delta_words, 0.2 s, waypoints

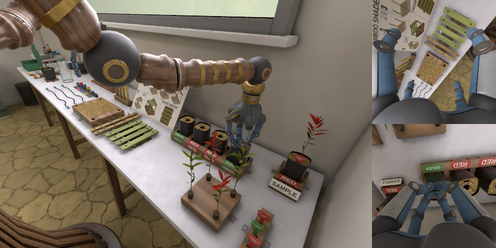R 222 420 549, -1 100 0, 6 0 100, 3, tips 0 -11 178, 12 -1 178, 0 11 179, -13 0 178. L -383 194 829, 24 95 22, 50 8 -86, 195, tips 0 110 179, 110 0 179, 0 -110 179, -110 0 179. Base. Camera 561, 1 53 85, 100 -2 0

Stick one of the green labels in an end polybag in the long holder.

R right 0 close 3t500499500i501500500m500501500r500499500 L right 0 B500500500
